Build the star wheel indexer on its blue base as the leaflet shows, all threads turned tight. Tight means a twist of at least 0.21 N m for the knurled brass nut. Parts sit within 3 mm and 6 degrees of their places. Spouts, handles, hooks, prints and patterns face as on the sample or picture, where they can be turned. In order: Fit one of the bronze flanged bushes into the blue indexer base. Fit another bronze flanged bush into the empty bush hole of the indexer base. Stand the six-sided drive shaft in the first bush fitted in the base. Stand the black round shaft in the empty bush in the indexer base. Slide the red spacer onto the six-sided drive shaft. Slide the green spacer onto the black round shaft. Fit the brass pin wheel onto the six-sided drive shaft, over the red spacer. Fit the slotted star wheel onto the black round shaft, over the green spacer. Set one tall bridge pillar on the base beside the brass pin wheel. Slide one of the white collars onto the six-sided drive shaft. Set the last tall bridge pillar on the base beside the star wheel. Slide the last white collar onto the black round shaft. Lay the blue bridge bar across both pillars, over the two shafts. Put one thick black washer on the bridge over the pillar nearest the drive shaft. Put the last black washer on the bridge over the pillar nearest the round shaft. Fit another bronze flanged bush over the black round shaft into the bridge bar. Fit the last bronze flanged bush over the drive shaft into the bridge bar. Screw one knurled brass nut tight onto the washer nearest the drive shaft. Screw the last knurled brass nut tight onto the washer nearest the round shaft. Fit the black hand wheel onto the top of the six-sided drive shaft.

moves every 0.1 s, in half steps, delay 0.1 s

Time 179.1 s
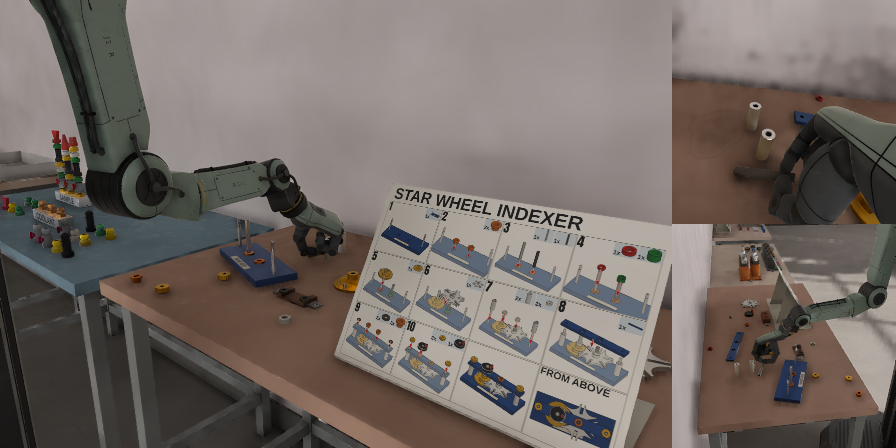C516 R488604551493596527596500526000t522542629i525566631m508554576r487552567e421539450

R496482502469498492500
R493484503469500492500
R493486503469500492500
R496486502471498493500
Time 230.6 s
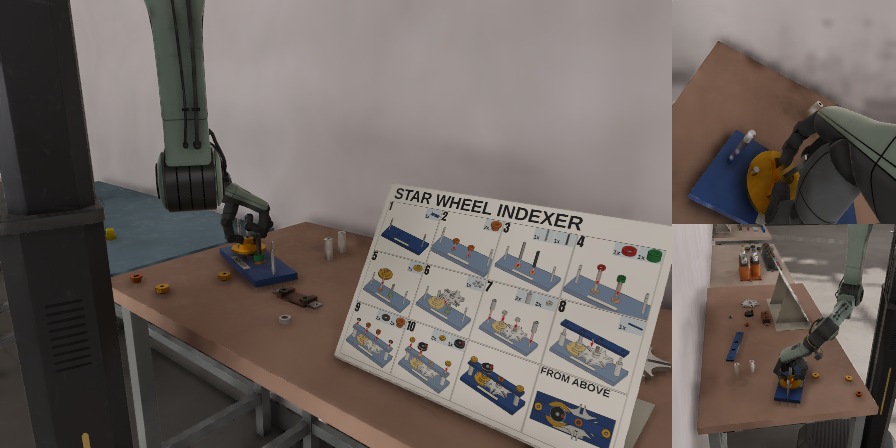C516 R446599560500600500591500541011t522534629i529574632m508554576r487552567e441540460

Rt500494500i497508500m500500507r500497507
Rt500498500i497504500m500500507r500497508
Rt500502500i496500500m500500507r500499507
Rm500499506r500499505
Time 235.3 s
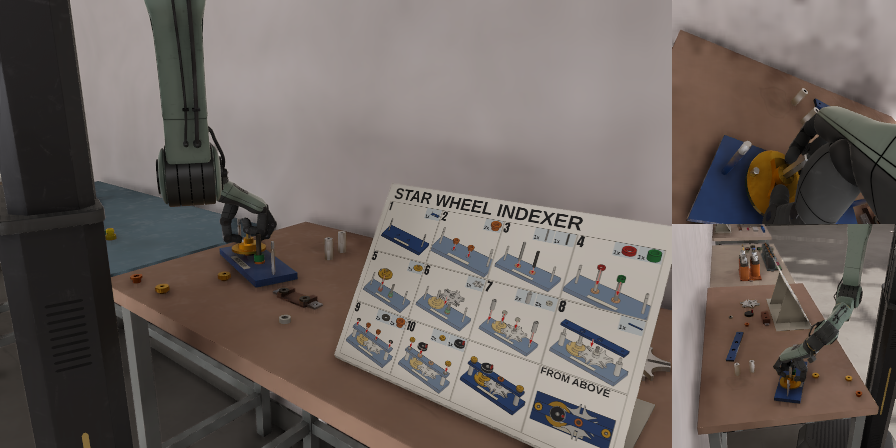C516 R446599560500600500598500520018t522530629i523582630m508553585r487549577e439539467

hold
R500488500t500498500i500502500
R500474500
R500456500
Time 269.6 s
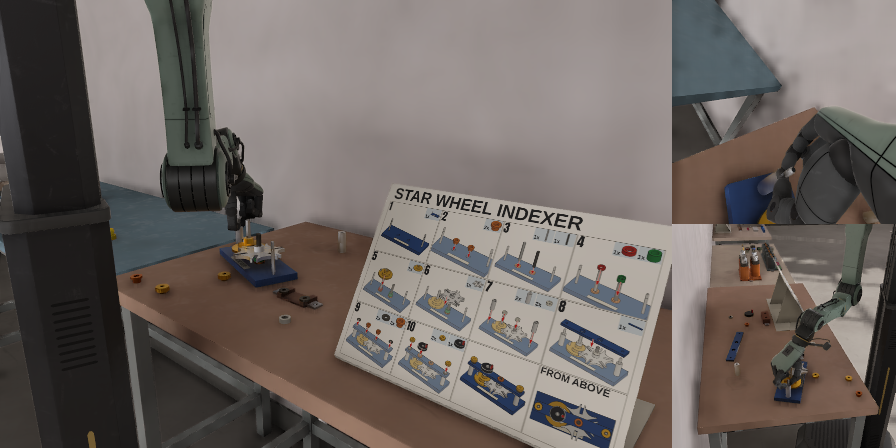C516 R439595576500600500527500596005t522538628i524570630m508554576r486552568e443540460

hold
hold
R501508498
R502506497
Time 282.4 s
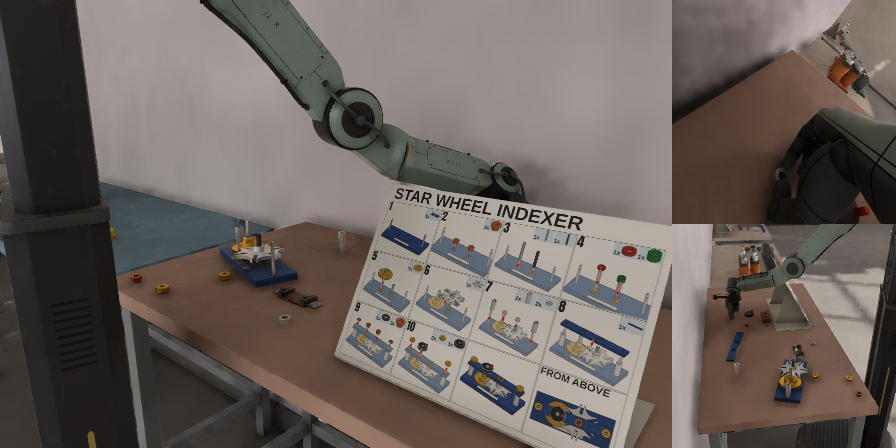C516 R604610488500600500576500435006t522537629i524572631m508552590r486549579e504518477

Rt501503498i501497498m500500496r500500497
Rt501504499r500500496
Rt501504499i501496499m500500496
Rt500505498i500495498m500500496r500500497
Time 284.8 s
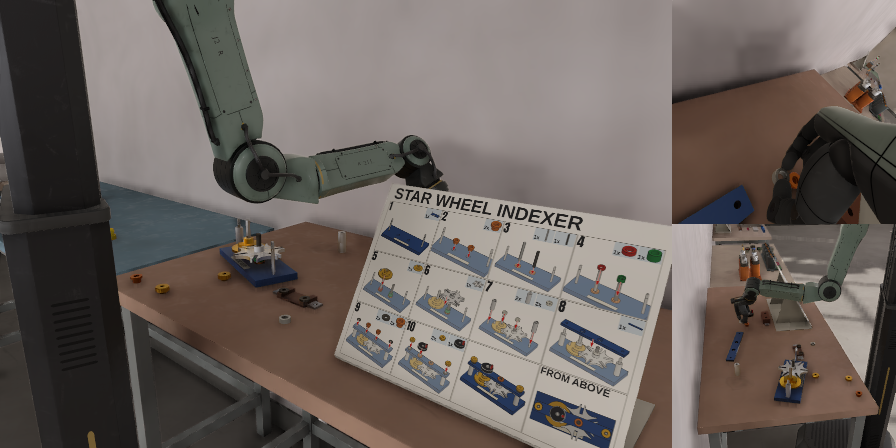C516 R563596506501600500591499459007t522537629i524571631m508554575r486551567e464537468

R405484545502480501500
R404482544502480501500
R405482543501480503500
R406484544501480503500
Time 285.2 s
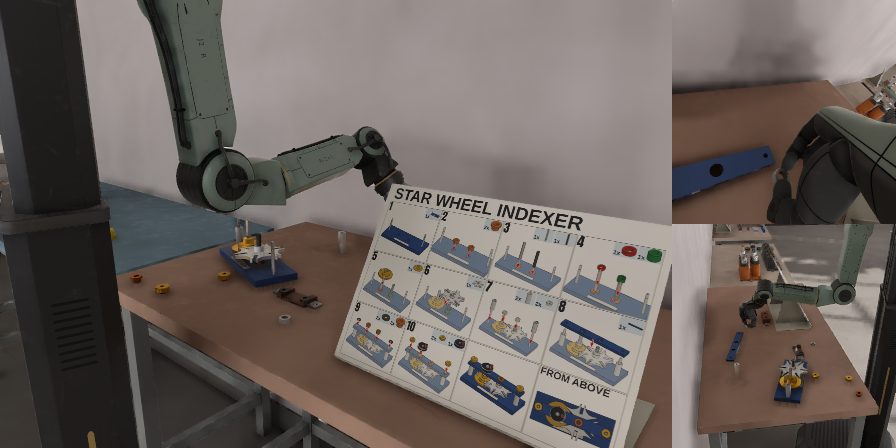C516 R543592516501600500596499473007t522537629i524571631m508554575r486551567e451540461

R405484545501480503500
R405484545501480503500
R406484544501480503500
R406484544502480501500
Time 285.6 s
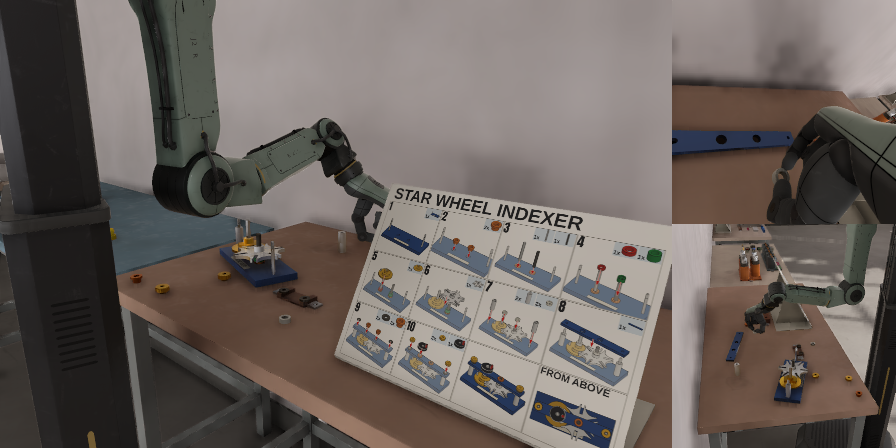C516 R519588527501600500599499490007t522537629i524571631m508554575r486551567e443540453

R405484545502480501500
R404486544501480503500
R405486545501480503500
R405486545501480503500
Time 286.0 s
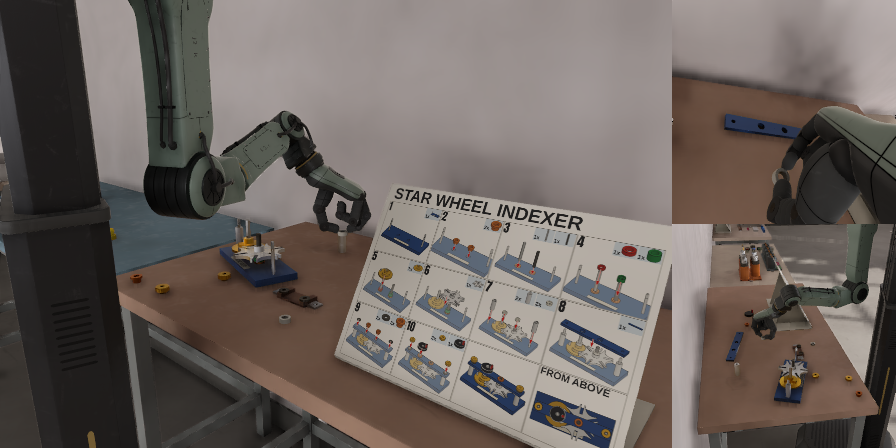C516 R498585536501600500600499505007t522537629i524571631m508554575r486551567e442540449

R404486544501480503500
R405486545501480503500
R405488545501480503500
R404488547501480503500
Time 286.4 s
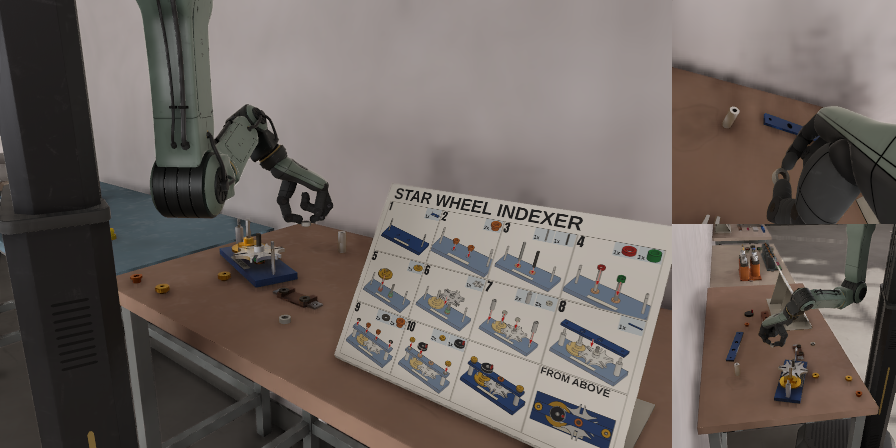C516 R478582546501600500598499520007t522537629i524571631m508554575r486551567e444540451

R403488546501480503500
R406490544501480503500
R412494543501482503500
R425498537499484502500
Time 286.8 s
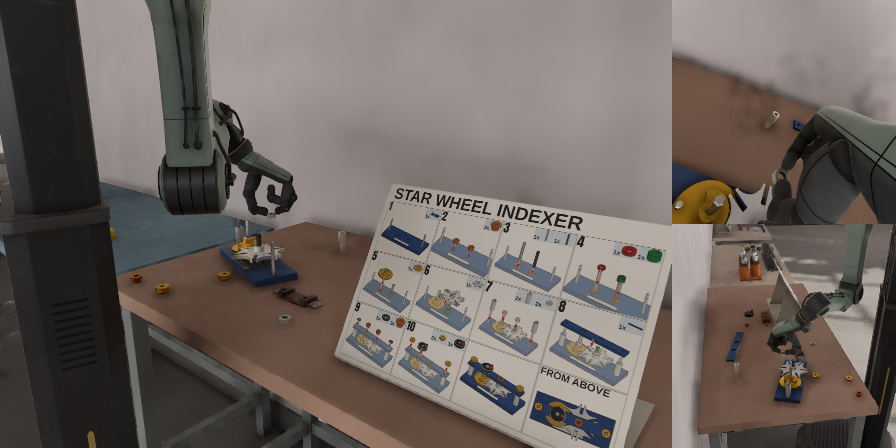C516 R457580555501600500594499533007t522537629i524571631m508554575r486551567e443540457

R440500530499486502500
R455504521501490503500
R472506513501494503500
R488506507
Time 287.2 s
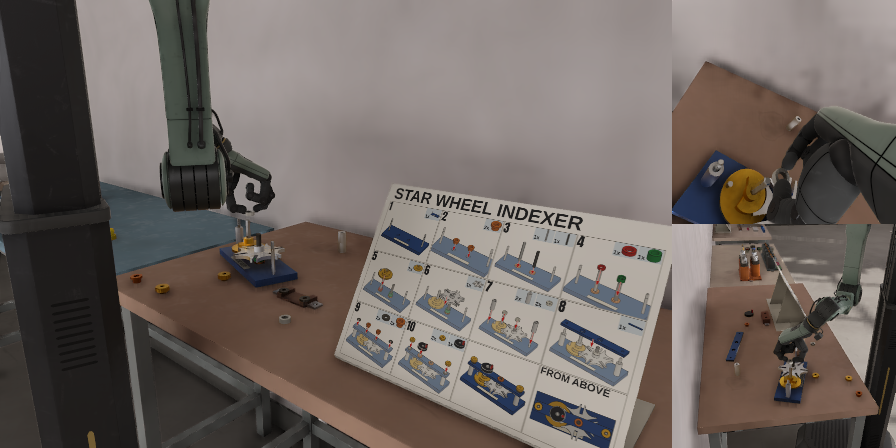C516 R447580559501600500592499540007t522537629i524571631m508554575r486551567e442540461

hold
R499500502
hold
hold
R500508500
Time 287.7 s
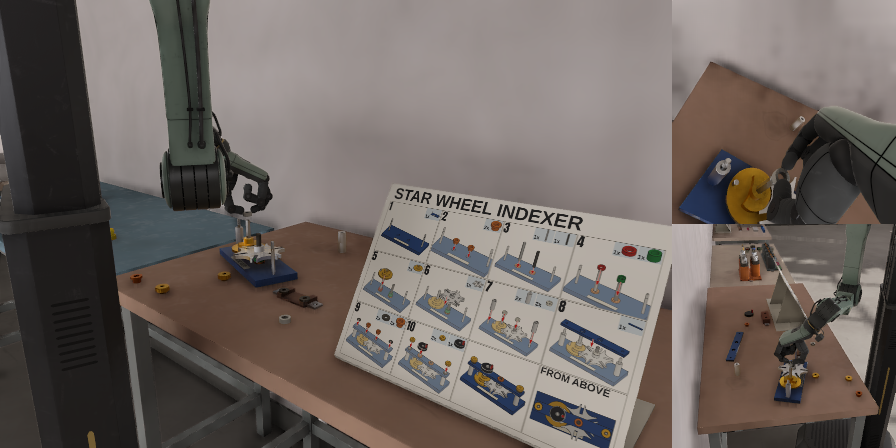C516 R446581560500600500591500541007t522537629i524571631m508554575r486551567e442540462

R500516500
R500516500
R500512500
hold
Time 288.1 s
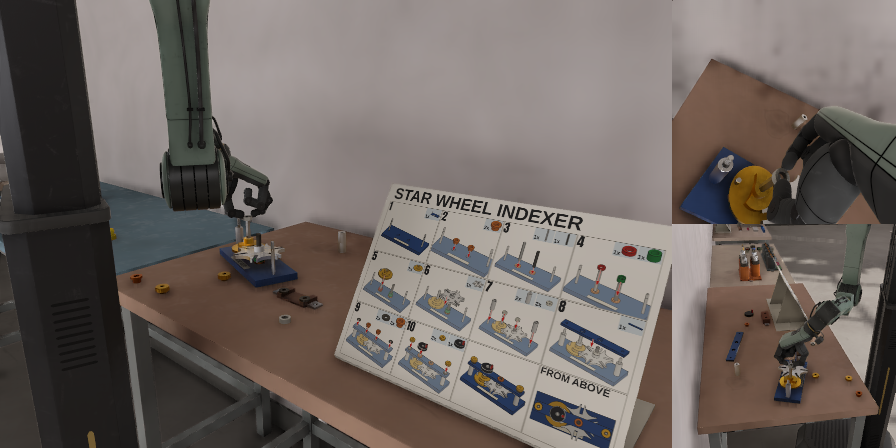C516 R446584560500600500591500541007t522537629i524571631m508554575r486551567e442540462

hold
hold
R500510500
R500520500
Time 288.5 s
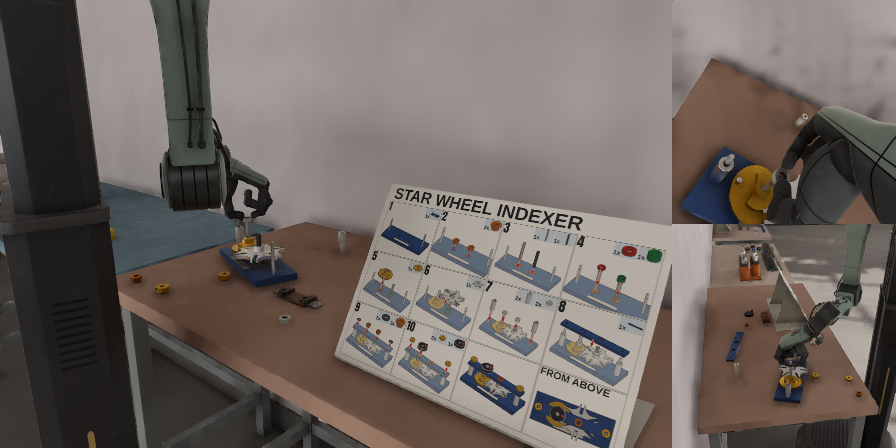C516 R446584560500600500591500541007t522537629i524571631m508554575r486551567e442540462

R500528500
R500534500
R501532498
R501526498
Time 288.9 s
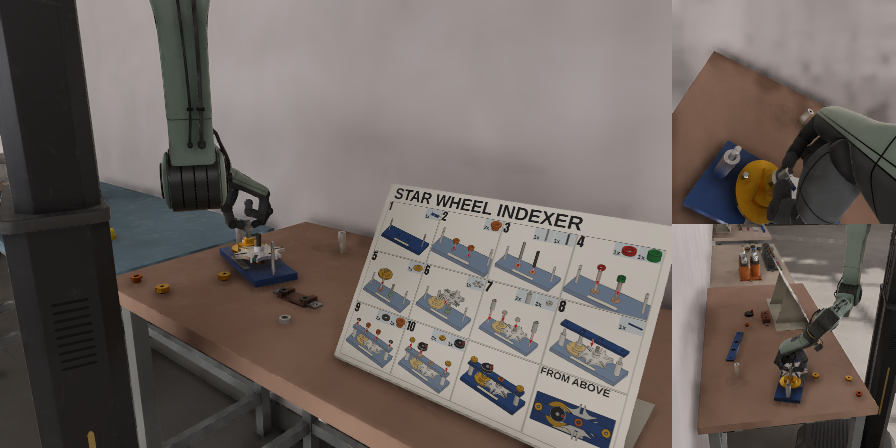C516 R447592560500600500591500541007t522537629i524571631m508554575r486551567e442540461

R498518499
R500510500
R500504500
hold
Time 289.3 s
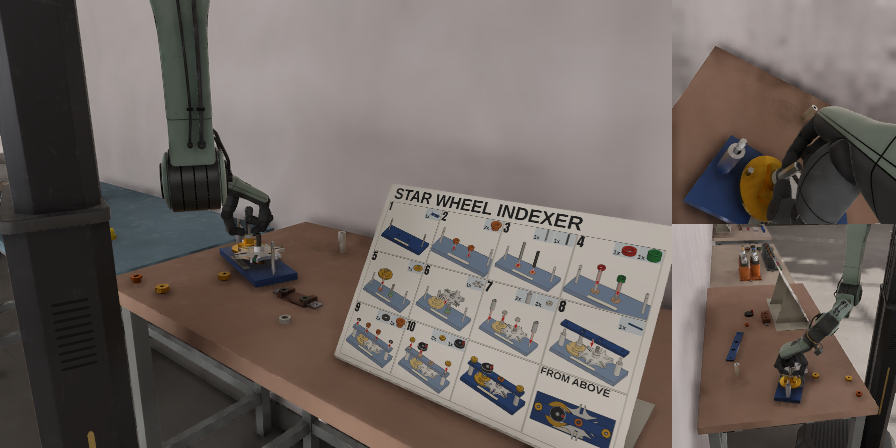C516 R446595560500600500591500541007t522537629i524571631m508554575r486551567e442540461

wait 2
Rt501504499i501496499
Rt499500500i500499500
Rt500499500i500501500
hold
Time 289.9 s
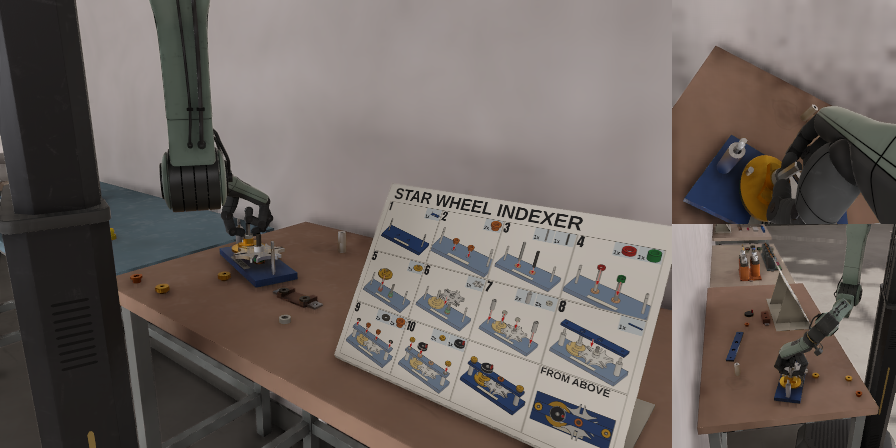C516 R446595560500600500591500541007t522537629i524571631m508554575r486551567e442540461

Rt501498500i500502500
Rt500496500i499507500m500499506r500498505
Rt500494500i499508500m500497509r500499506
Rt500497500m500499510r500500508
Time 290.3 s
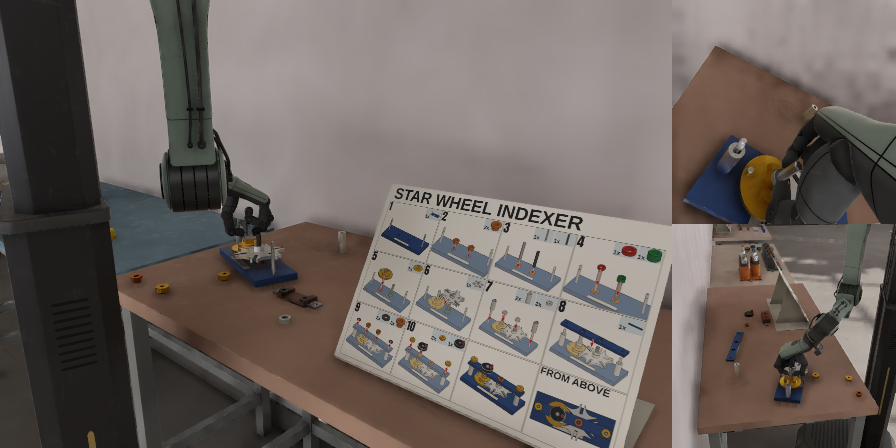C516 R446595560500600500591500541010t522534629i524574631m508554577r486550568e442540461

Rt501500500m500500507r500499507
Rt500501500m500501505r500499506
Rt500501500r500499503
hold
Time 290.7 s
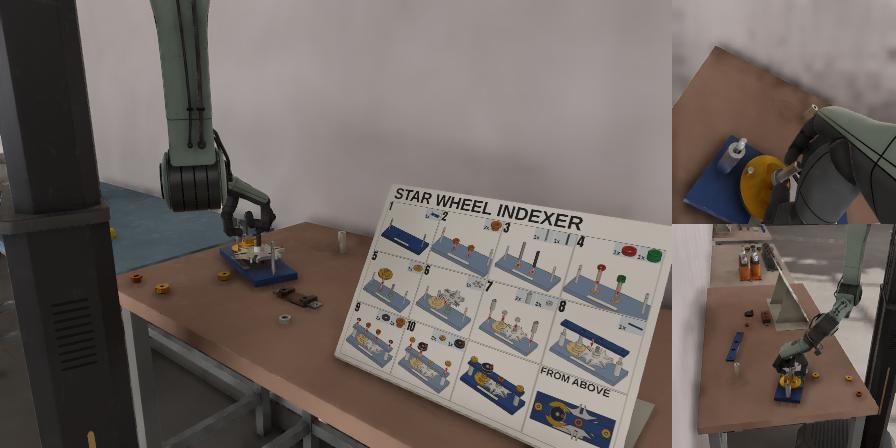C516 R446595560500600500591500541015t522532629i523580631m508553588r487549579e442540461

hold
R500488500t500498500i500502499
R500472500
R500458500
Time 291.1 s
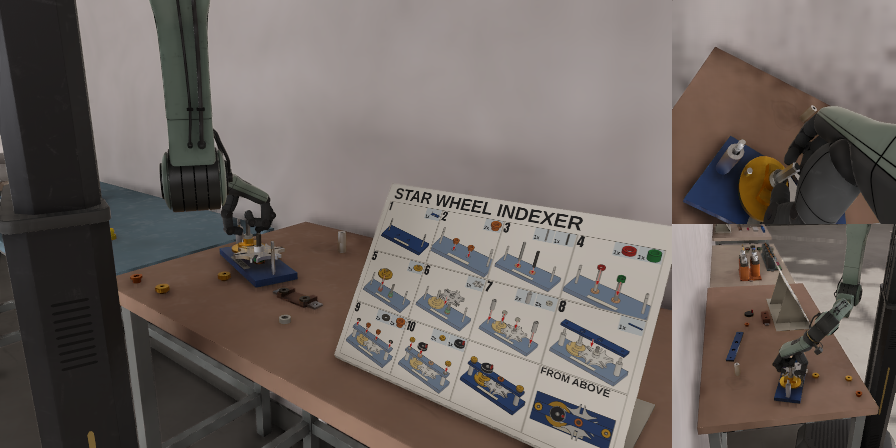C516 R446593560500600500591500541017t522531629i523581630m508553589r487549579e442540461

R502450501
R509454504500498500500
R523464505500496500500
R546478511500494500500
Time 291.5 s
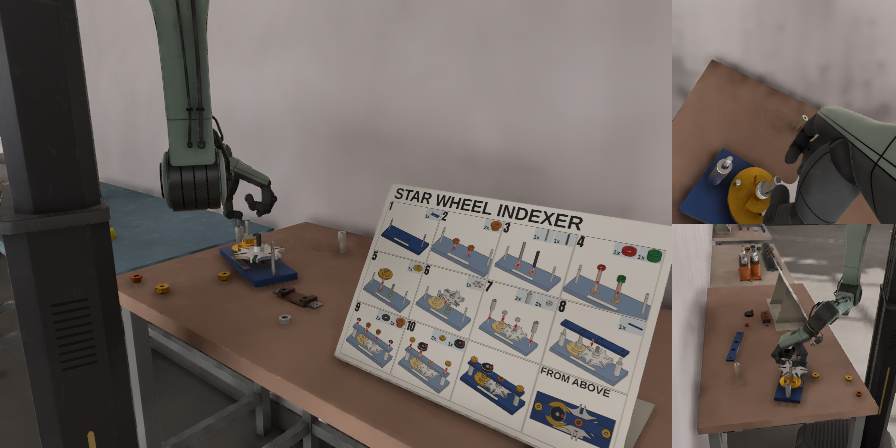C516 R449582561500600500591500542018t522530629i523582630m508553589r487549579e442540461

R567486518500492500500
R588494522500490500500
R599500525501488498500
R602506527501488498500
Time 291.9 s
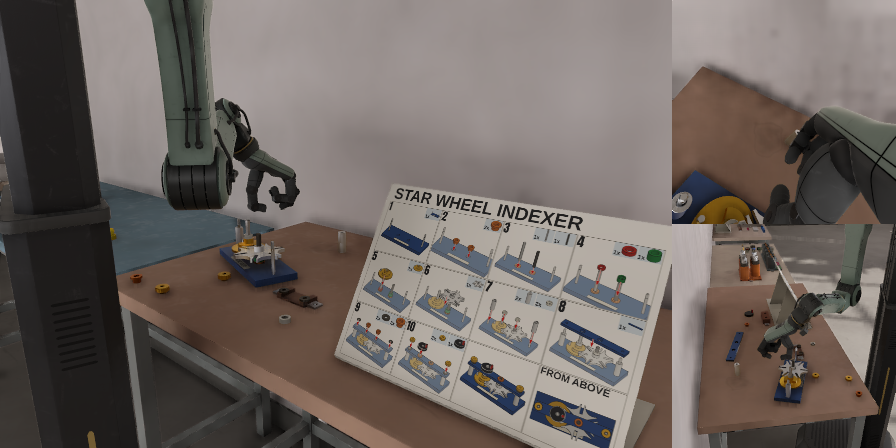C516 R464580565499600500588501548018t522530629i523582630m508553589r487549579e443540462

R604510528501488498500
R604514528501488498500
R601520526501488498500
R595526527502490497500
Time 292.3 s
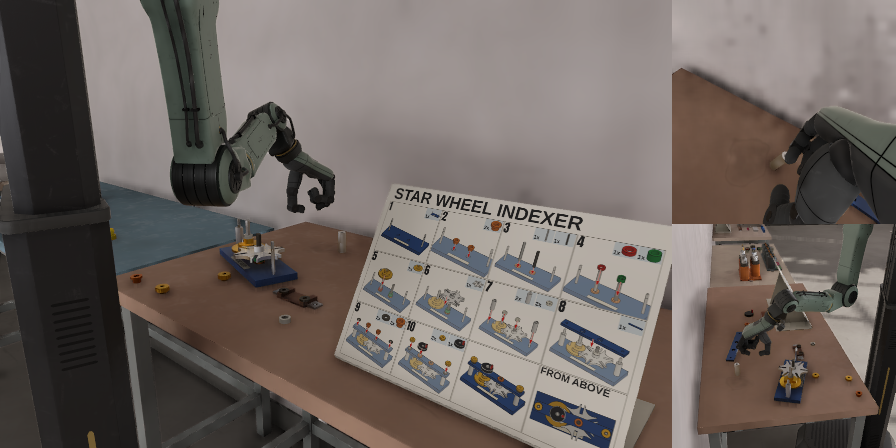C516 R487583571499600499583501556018t522530629i523582630m508553589r487549579e446540466

R584534522501490498500
R561538516501492498500
R541538510503494499500
R520532506
